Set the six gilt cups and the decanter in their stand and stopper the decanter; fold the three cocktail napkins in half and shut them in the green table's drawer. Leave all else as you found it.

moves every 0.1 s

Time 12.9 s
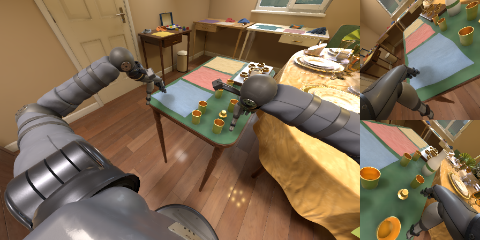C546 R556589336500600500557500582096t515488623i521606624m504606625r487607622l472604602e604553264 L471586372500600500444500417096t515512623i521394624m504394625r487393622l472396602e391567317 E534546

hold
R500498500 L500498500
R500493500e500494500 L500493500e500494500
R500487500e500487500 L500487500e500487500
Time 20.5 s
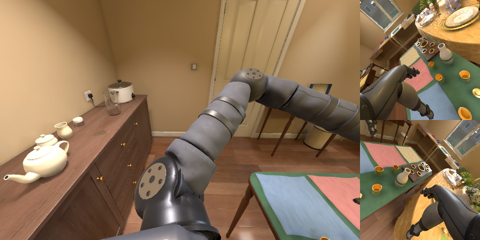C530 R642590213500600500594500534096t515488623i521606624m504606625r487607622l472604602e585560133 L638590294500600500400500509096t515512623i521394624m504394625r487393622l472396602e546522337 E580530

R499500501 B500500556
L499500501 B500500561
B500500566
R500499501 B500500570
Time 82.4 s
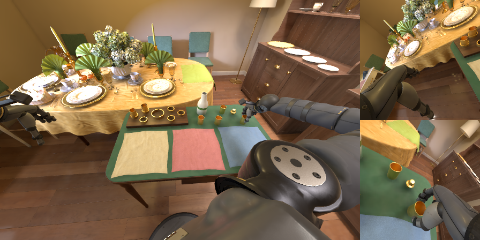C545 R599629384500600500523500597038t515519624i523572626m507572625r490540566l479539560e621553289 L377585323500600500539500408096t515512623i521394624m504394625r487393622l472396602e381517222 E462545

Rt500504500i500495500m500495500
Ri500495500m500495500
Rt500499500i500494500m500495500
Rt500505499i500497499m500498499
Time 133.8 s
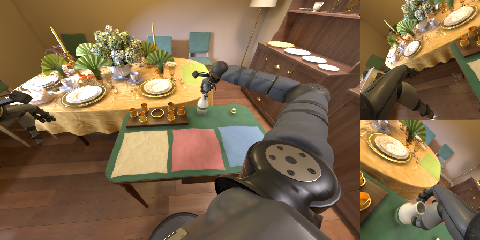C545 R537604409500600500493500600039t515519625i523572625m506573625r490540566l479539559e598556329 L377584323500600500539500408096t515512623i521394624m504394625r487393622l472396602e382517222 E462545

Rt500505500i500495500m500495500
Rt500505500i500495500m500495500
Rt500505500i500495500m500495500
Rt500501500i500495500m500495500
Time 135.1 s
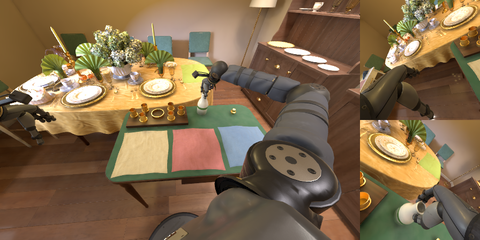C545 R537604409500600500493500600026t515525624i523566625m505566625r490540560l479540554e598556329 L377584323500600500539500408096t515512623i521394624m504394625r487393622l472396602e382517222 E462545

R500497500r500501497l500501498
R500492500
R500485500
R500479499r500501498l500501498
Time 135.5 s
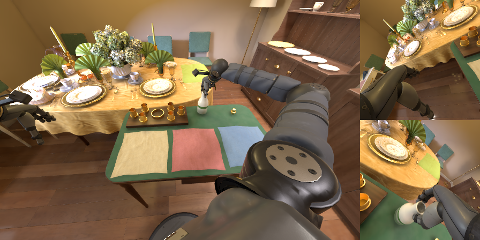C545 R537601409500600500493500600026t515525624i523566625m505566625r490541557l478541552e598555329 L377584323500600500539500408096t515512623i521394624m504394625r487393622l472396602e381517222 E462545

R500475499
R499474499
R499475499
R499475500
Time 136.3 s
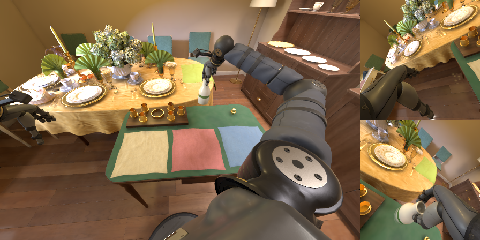C545 R535581409500600500493500600026t515525624i523566625m505566625r490543556l478542551e595553331 L377584323500600500539500408096t515512623i521394624m504394625r487393622l472396602e381517222 E462545

R479484496500497499500
R472492494500496499500
R467496494500495500500
R466498493500495500500
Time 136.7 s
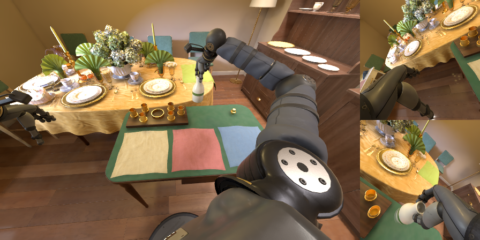C545 R524576407500600500487500599026t515525624i523566625m505566625r490543556l478542551e589552336 L377584323500600500539500408096t515512623i521394624m504394625r487393622l472396602e382517222 E462545

R466499493500495500500
R466499493500495500500
R466499493500496501500
R466499493500496501500
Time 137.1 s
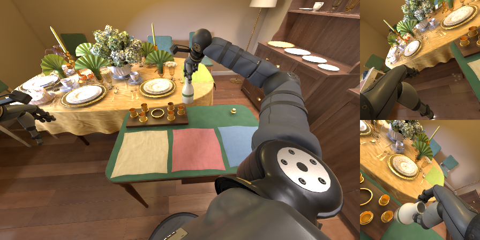C545 R509576404500600500481500598026t515525624i523566625m505566625r490543556l478542551e581551341 L377584323500600500539500408096t515512623i521394624m504394625r487393622l472396602e382517222 E462545

R467499493501495500500
R467499494501495500500
R467499493500496500500e479496509
R466499493500496500500e477495509
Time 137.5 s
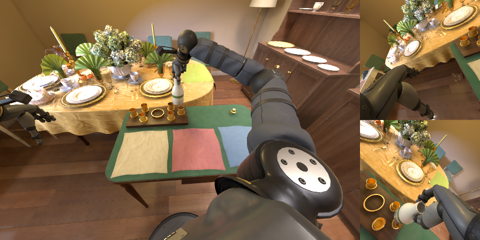C545 R494577401500600500474500596026t515525624i523566625m505566625r490543556l478542551e572551346 L377584323500600500539500408096t515512623i521394624m504394625r487393622l472396602e382517222 E462545

R466498493500495500500e477495508
R466499493500495500500e475499508
R466498493500496500500e475499507
R467499493500496500500e475498506
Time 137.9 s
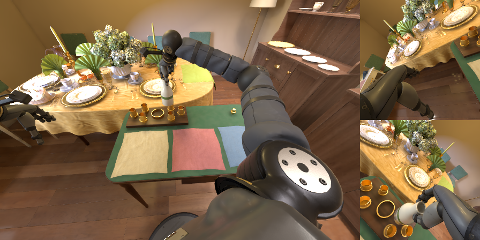C545 R478576398500600500467500594026t515525624i523566625m505566625r490543556l478542551e561550349 L377584323500600500539500408096t515512623i521394624m504394625r487393622l472396602e382517222 E462545

R469500494501495501500e477499505
R471502494501495501500t503534487e478499504
R477505495500497500500
R485509497500498500500
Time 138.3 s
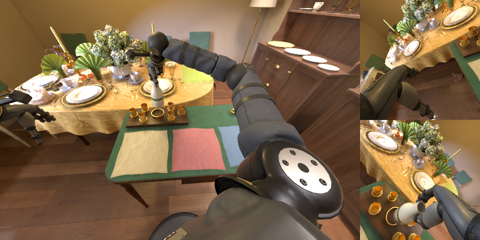C545 R466578396500600500461500592026t515525624i523566625m505566625r490543556l478542551e551549351 L377584323500600500539500408096t515512623i521394624m504394625r487393622l472396602e382516222 E462545

R491511498
R497514499
R500515499
R500515499
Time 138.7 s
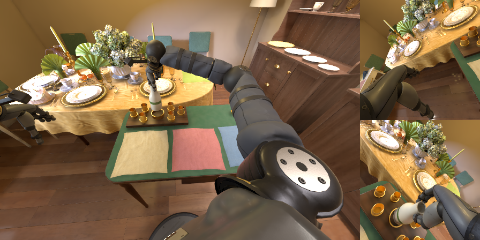C545 R463584396500600501460499592026t514525624i523566625m505567625r490543556l478542551e550551351 L377584323500600500539500408096t515512623i521394624m504394625r487393622l472396602e382516222 E462545

R500514499
R500511500
R500507500
hold
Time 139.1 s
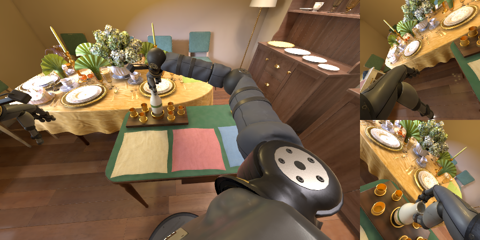C545 R463589396500600501460499592026t514525624i523566625m505567625r490543556l478542551e551554351 L377584323501600500539500408096t515512623i521394624m504394625r487393622l472396602e382516222 E462545

hold
hold
hold
hold
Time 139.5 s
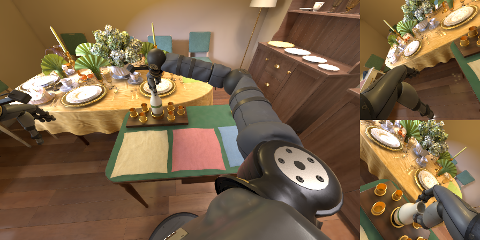C545 R463590396500600501460499592026t514525624i523566625m505567625r490543556l478542551e551554351 L377584323501600500539500408096t515512623i521394624m504394625r487393622l472396602e382516222 E462545

hold
hold
R501502498499500501500
R501505498499500502500
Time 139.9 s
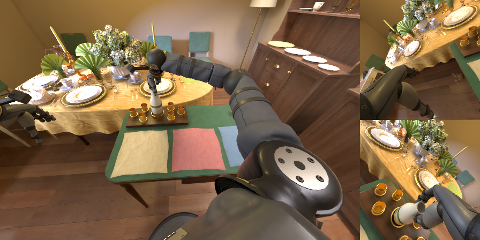C545 R463590395499600500460500592026t514525624i523566625m505567625r490543556l478542551e551554351 L377584323501600500539500408096t515512623i521394624m504394625r487393622l472396602e382516222 E462545

R501506498
R501506499
R501507499
R500507499
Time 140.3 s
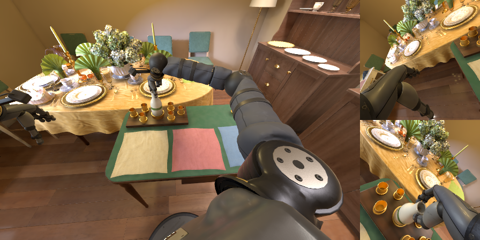C545 R464593395498600500460500592026t514525624i523566625m505567625r490543556l478542551e552556351 L377584323501600500539500408096t515512623i521394624m504394625r487393622l472396602e382516222 E462545

R500507500
R500506500
R501506500
R501506499
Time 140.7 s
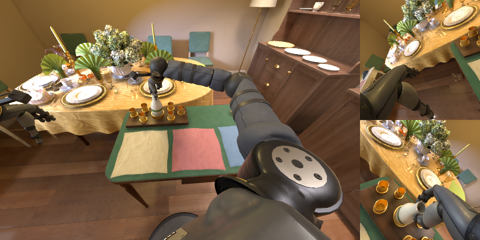C545 R464597395498600500460500592026t514525624i523566625m505567625r490543556l478542551e553557351 L377584323501600500539500408096t515512623i521394624m504394625r487393622l472396602e382516222 E462545

R500503499
hold
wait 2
R500500500t503526492i498486496m500487495
Rt501509498i499495499m500496499
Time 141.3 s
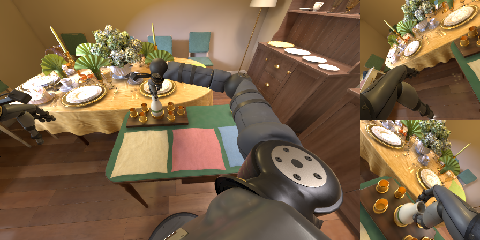C545 R464598395498600500460500592027t514525624i523566625m505567625r490543556l478542551e553557351 L377584323500600500539500408096t515512623i521394624m504394625r487393622l472396602e382516222 E462545

Rt500499500i500501500m500501500
Rt500498500i500502500m500502500
R501501500t500498500i500503500m500503500
Rt500497500i500504500m500504500
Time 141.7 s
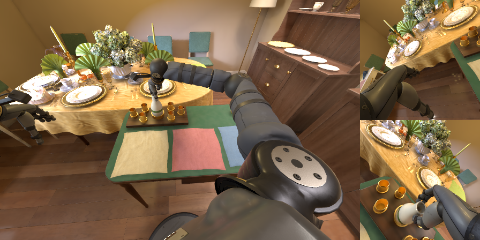C545 R464598395498600500460500592032t514522624i523569625m505569625r490543556l478542551e553557351 L377584323501600500539500408096t515512623i521394624m504394625r487393622l472396602e382516222 E462545

Rt500489500i500511500m500512500r500500503l500498504
Rt500491500i500510500m501510500r500499504l500499503
Rr500498507l501498506
Rt501499500r500499504l501500503
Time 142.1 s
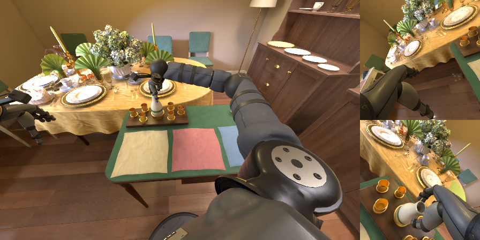C545 R464598395498600500460500592052t514513624i523579626m506580625r490541560l478540554e553557351 L377584323500600500539500408096t515512623i521394624m504394625r487393622l472396602e382516222 E462545

Rr500501503l500500503
Rr500500502l500500502
Rr500500502
hold
Rr500499501l501500501
Rr500499501
hold
R500499500t500501500r500500501l500499501
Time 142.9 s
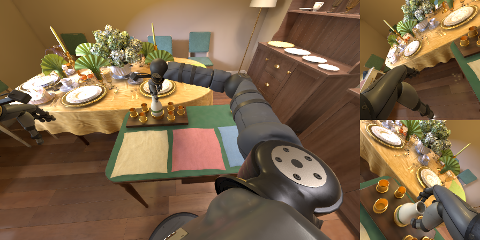C545 R464598395498600500460500592052t515513624i523580626m506580625r490540565l479540559e553557351 L377584323500600500539500408096t515512623i521394624m504394625r487393622l472396602e382516222 E462545

R500495500t500507500i500497500m500497500r501500500l500499500
R500489500t500503500i500498500m500498500r500500501
R500481499t500509499i500495499m500495499r500500499
R501475499t500499500i501500500m500499500r499500500
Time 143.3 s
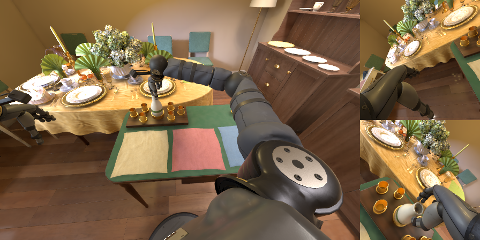C545 R464593395498600500460500592044t515518624i523577625m506577625r490540566l479539559e552556351 L377584323500600500539500408096t515512623i521394624m504394625r487393622l472396602e382516222 E462545

R508474500500501500500i500501500l500500501
R517478500r500500501
R530487501500503500500m500501500
R539497501500505499500
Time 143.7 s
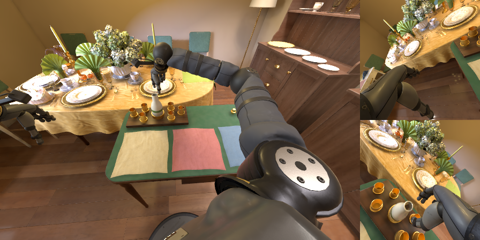C545 R471584395498600500463499593046t515517624i523578625m506577625r490540566l478539560e558552350 L377584323501600500539500408096t515512623i521394624m504394625r487393622l472396602e382516222 E462545

R543503500500506499500
R544506500500505500500
R545506500500505500500
R545506500500505499500
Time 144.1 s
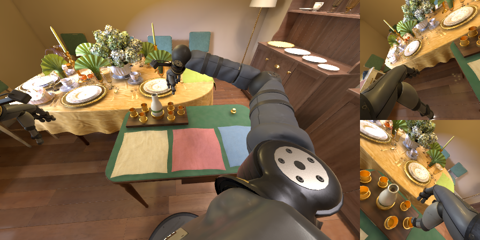C545 R491586395499600500471499596047t515516624i523578625m506578625r490540566l478539560e574554345 L377584323501600500539500408096t515512623i521394624m504394625r487393622l472396602e382516222 E462545

R544506501500505499500
R544506501499505500500
R544506500499505500500
R545506500500505499500
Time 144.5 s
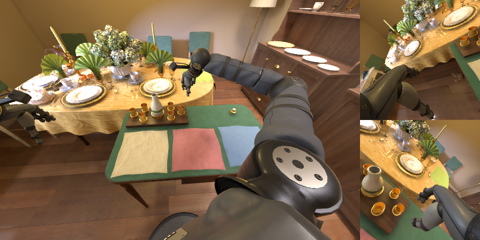C545 R511589395499600500478500598047t515516624i523578625m506578625r490540566l478539560e589554336 L377584323501600500539500408096t515512623i521394624m504394625r487393622l472396602e382516222 E462545

R544506501500505499500
R544507502500505499500
R544509504500506500500
R543510505500506500500
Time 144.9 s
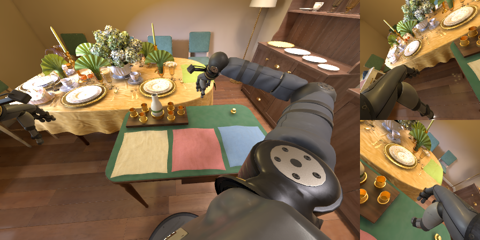C545 R530592397500600500486500599047t515516624i523578625m506578625r490540566l478539560e601554326 L377584323501600500539500408096t515512623i521394624m504394625r487393622l472396602e382517222 E462545

R543511506500505500500
R543512507500505500500
R543512507500505500500
R542512507500505500500
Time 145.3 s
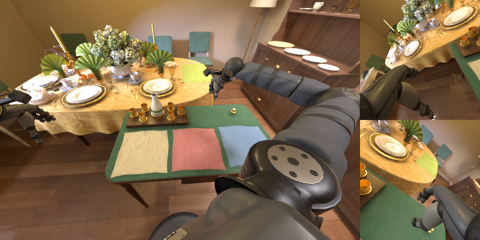C545 R550598399499600500494500600047t515516624i523578625m506578625r490540566l478539560e608553317 L377584323501600500539500408096t515512623i521394624m504394625r487393622l472396602e382516222 E462545

R542512507500505499500
R543511507500505500500
R543512507500505500500e509501487
R542512507500505500500
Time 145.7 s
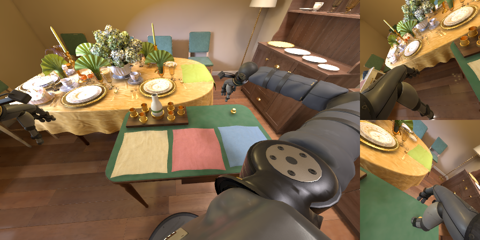C545 R569603403500600500502500600047t515516624i523578625m506578625r490540566l478539560e613552310 L377584323501600500539500408096t515512623i521394624m504394625r487393622l472396602e382517222 E462545

R541512507500505500500
R539513506500505499500
R533513505501505499500
R525515504500504500500
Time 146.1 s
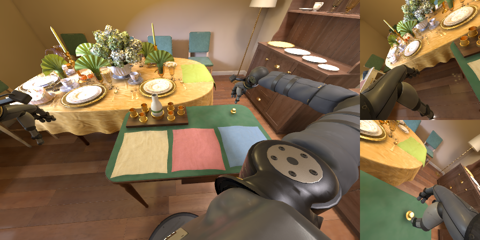C545 R586609405500600500509500600047t515516624i523578625m506578625r490540566l478539560e614551307 L377584323500600500539500408096t515512623i521394624m504394625r487393622l472396602e381517222 E462545

R516518503
R509520502
R504522501
R501522500
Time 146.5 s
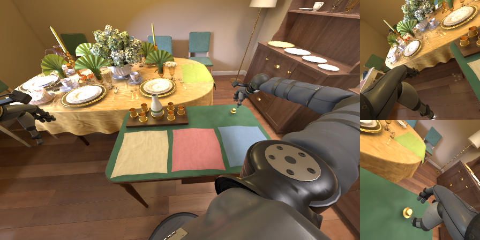C545 R591618406500600500511500599047t515516624i523578625m506578625r490540566l478539560e614551308 L377584323500600500539500408096t515512623i521394624m504394625r487393622l472396602e381517222 E462545

R500517500
R500512499
R499506499
hold
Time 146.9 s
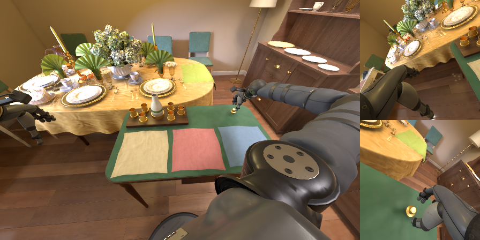C545 R591624406500600500511500599047t515516624i523578625m506578625r490540566l478539560e613551309 L377584323500600500539500408096t515512623i521394624m504394625r487393622l472396602e381517222 E462545

R500500500
hold
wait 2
R499503500
R499508500
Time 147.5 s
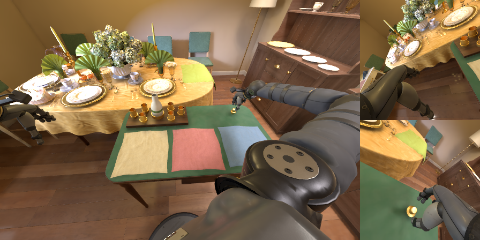C545 R590625406500600500511500599047t515516624i523578625m506578625r490540566l478539560e613551309 L377584323500600500539500408096t515512623i521394624m504394625r487393622l472396602e382517222 E462545

R500511500
R500512500501501500500
R500512500
R500509500
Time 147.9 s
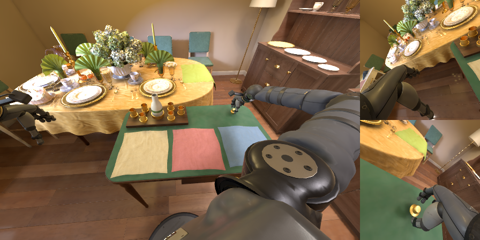C545 R590630406500600501512499599047t515516624i523578625m506578625r490540566l478539560e612552311 L377584323500600500539500408096t515512623i521394624m504394625r487393622l472396602e381517222 E462545

R500505500
hold
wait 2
Rt500505500i500495500m500495500
hold
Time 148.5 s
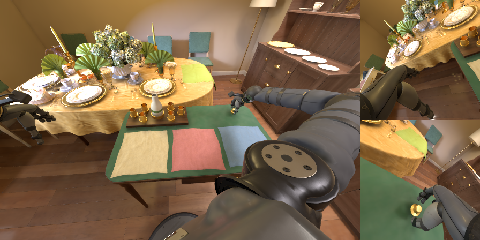C545 R590631406500600501512499599045t515517624i523577625m506577625r490540566l478539560e612552311 L377584323500600500539500408096t515512623i521394624m504394625r487393622l472396602e382517222 E462545

Rt500505500i500495500m500495500
Rt500504500i500495500m500495500
Rt500504500i500495500m500495500
Rt500504500i500495500m500495500
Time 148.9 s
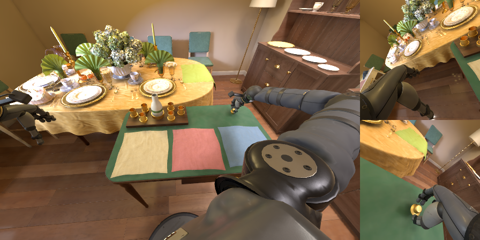C545 R590631406500600501512499599032t515523625i523570625m506570625r490540566l478539560e612552311 L377584323500600500539500408096t515512623i521394624m504394625r487393622l472396602e382517222 E462545

Rt500504500i500495500m500495500
Rt500505500i500495500m500495500
Rt500505500i500495500m500495500
Rt500505500i500495500m500495500
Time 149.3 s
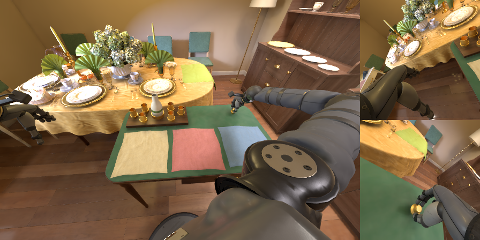C545 R590631406500600501512499599021t515528625i523564625m506563625r490540566l478539560e612552311 L377584323500600500539500408096t515512623i521394624m504394625r487393622l472396602e382517222 E462545

Rt500505500i500495500m500495500
Rt499500500i500497500m500495500
Rt500507498i500497499m500498499r500500499l501500499
Rt501519494i499492497m500493496r500500497l501501498
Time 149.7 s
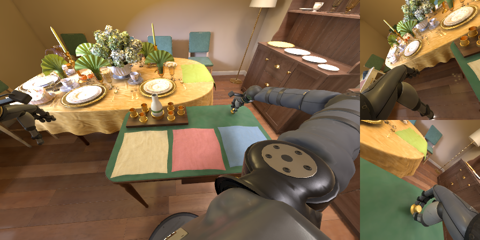C545 R590631407500600501512499599016t515529625i524561626m506560626r490540566l478539560e612552311 L377584323500600500539500408096t515512623i521394624m504394625r487393622l472396602e382517222 E462545

Rt503530488i498488495m499489494l501500497
Rt504531487i497486494m499487493r500500497l501500497
Rt504530487i497484494m499486493r500500497l501500497
Rr500500497
